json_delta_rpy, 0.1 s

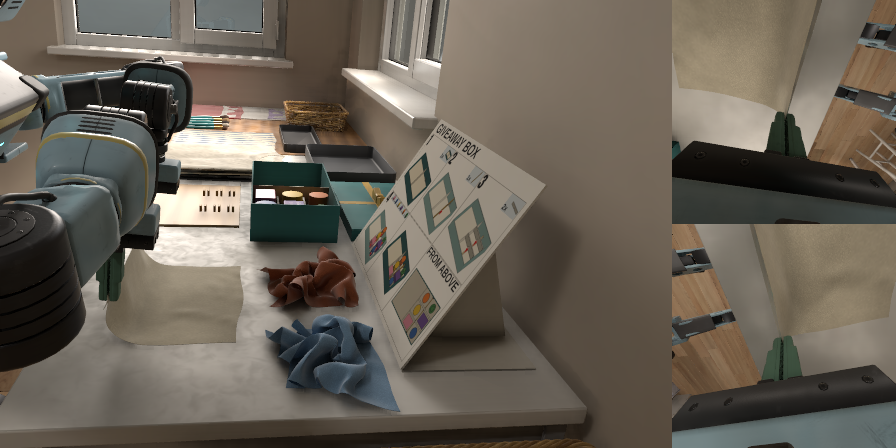R 373 -109 74, -9 1 -100, 100 0 -9, 2. L 375 115 74, -9 0 -100, -100 -1 9, 2. Base. Camera 552 -815 444, 15 92 -35, 99 -14 7

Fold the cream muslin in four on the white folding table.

{"right": {"position": {"x": 8.3, "y": 0.5, "z": 3.0}, "rotation": {"roll": 0.0, "pitch": 0.6, "yaw": 0.0}, "grip": 0.03}, "left": {"position": {"x": 8.4, "y": 0.5, "z": 2.4}, "rotation": {"roll": -0.4, "pitch": 0.6, "yaw": 0.0}, "grip": 0.03}}
